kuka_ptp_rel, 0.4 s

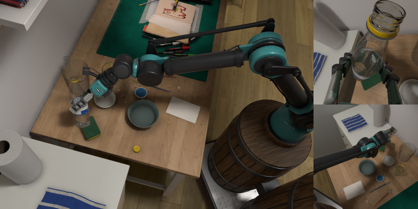R joints -68 47 114 27 48 5, 491 879 910, -6 75 -66, 77 -38 -51, 59. Camera -72 840 1873, 44 -24 -87, -31 -95 11

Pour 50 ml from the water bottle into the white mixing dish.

PTP_REL {A1 3.04, A2 -2.66, A3 6.22, A4 13.05, A5 5.37, A6 2.07}
GRIP(55.0)
